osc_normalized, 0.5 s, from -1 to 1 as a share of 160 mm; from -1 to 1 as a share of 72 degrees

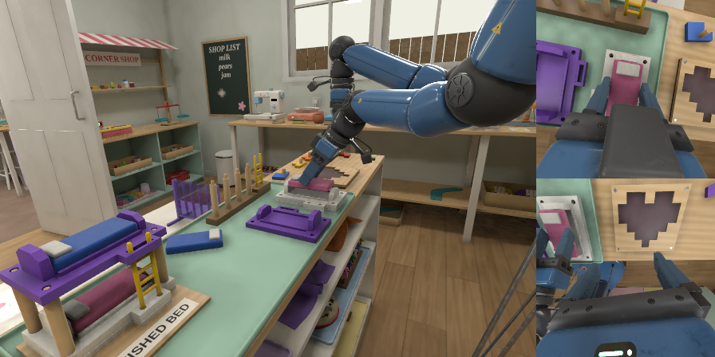R 539 -271 171, 1 1 -100, 24 -97 0, 94. L 559 -104 74, 55 4 -83, 7 -100 -1, 53. Camera 220 589 329, 53 -78 -32, -83 -55 -5

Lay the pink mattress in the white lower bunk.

[0.000, 0.001, 0.000, 0.000, 0.000, 0.000, -1.00, 0.000, 0.001, -0.139, 0.000, 0.000, 0.000, 0.06]
